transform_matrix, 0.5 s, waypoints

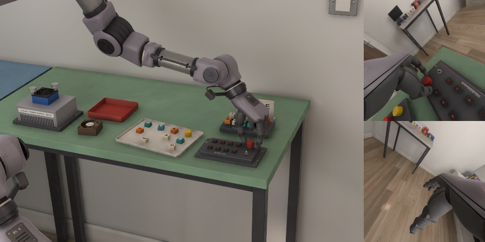R 592 -425 190, 0 0 -100, 100 0 0, 96, tips 15 -12 123, 26 105 124, 5 106 125, -16 106 122, -40 102 103. L 525 441 38, 0 0 -100, -100 6 0, 16, tips 15 -25 124, 22 -68 125, 5 -44 66, -12 -42 59, -27 -39 54. Base. Camera 1190 -923 860, -49 75 -45, 84 54 -3
right matrix: 0.000 1.000 0.000 0.592 1.000 0.000 0.000 -0.425 0.000 0.000 -1.000 0.190; gripper: 0.096; thumb: 0.015 -0.012 0.123; index: 0.026 0.105 0.124; middle: 0.005 0.106 0.125; ring: -0.016 0.106 0.122; little: -0.040 0.102 0.103
left matrix: -0.058 -0.998 0.003 0.525 -0.998 0.058 0.001 0.441 -0.001 -0.003 -1.000 0.038; gripper: 0.016; thumb: 0.015 -0.025 0.124; index: 0.022 -0.068 0.125; middle: 0.005 -0.044 0.066; ring: -0.012 -0.042 0.059; little: -0.027 -0.039 0.054
base: 0.000 0.000 0.000

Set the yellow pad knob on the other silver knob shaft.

left matrix: -0.058 -0.998 0.003 0.521 -0.998 0.058 0.001 0.441 -0.001 -0.003 -1.000 0.054; gripper: 0.017; thumb: 0.015 -0.024 0.124; index: 0.022 -0.069 0.125; middle: 0.005 -0.044 0.074; ring: -0.011 -0.040 0.066; little: -0.027 -0.037 0.059
